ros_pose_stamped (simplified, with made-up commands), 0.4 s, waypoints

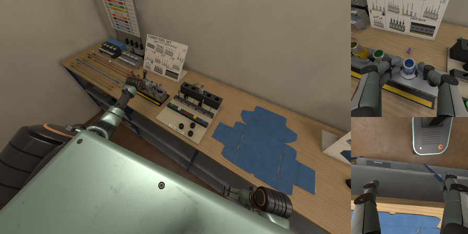R 226 -258 47, 1 0 -100, 1 100 0, 126, tips 0 -75 146, 12 74 147, -12 74 147. L 673 478 144, 78 10 -62, 12 -99 -1, 36, tips 0 26 145, 12 -26 146, -12 -27 147. Base. Head 24 57. Camera 116 30 737, 50 23 -84, 41 -91 0
right_pose: {position: {x: 0.2264, y: -0.2579, z: 0.0470}, orientation: {x: 0.003, y: 1.000, z: 0.000, w: 0.004}}
right_gripper: {position: 0.1261}
right_thumb: {thumb_x: 0.0000, thumb_y: -0.0749, thumb_z: 0.1456}
right_index: {index_x: 0.0115, index_y: 0.0738, index_z: 0.1467}
right_middle: {middle_x: -0.0115, middle_y: 0.0738, middle_z: 0.1467}
left_pose: {position: {x: 0.6729, y: 0.4775, z: 0.1437}, orientation: {x: -0.899, y: -0.051, z: -0.433, w: 0.032}}
left_gripper: {position: 0.0355}
left_thumb: {thumb_x: 0.0000, thumb_y: 0.0265, thumb_z: 0.1454}
left_index: {index_x: 0.0115, index_y: -0.0256, index_z: 0.1463}
left_middle: {middle_x: -0.0115, middle_y: -0.0267, middle_z: 0.1466}
base: {forward: 0.0000, left: 0.0000, turn_left: 0.000}
head: {pan: 0.425, tilt: 0.989}

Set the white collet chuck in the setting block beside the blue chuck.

right_pose: {position: {x: 0.2264, y: -0.2578, z: 0.0471}, orientation: {x: 0.003, y: 1.000, z: 0.000, w: 0.005}}
right_index: {index_x: 0.0115, index_y: 0.0736, index_z: 0.1468}
right_middle: {middle_x: -0.0115, middle_y: 0.0736, middle_z: 0.1468}
left_pose: {position: {x: 0.6729, y: 0.4778, z: 0.1566}, orientation: {x: -0.900, y: -0.051, z: -0.432, w: 0.032}}
left_gripper: {position: 0.0371}
left_thumb: {thumb_x: 0.0000, thumb_y: 0.0276, thumb_z: 0.1456}
left_index: {index_x: 0.0115, index_y: -0.0273, index_z: 0.1466}
left_middle: {middle_x: -0.0115, middle_y: -0.0274, middle_z: 0.1462}
head: {pan: 0.423, tilt: 0.989}
